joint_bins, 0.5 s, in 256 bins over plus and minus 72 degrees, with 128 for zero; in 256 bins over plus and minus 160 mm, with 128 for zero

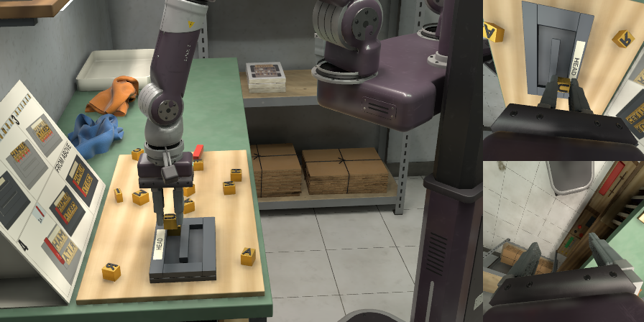R joints -15 11 25 124 0 21 15, 330 -115 200, 0 0 -100, 0 100 0, 94. L joints 75 39 31 90 0 20 -117, 162 563 78, 0 0 -100, 67 74 0, 25. Torso joints 795. Base. Camera -659 1137 675, 66 -61 -44, -69 -73 -2

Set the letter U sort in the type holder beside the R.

128 128 128 128 128 128 128 255 128 128 128 129 128 127 130 29 128 128 128 128
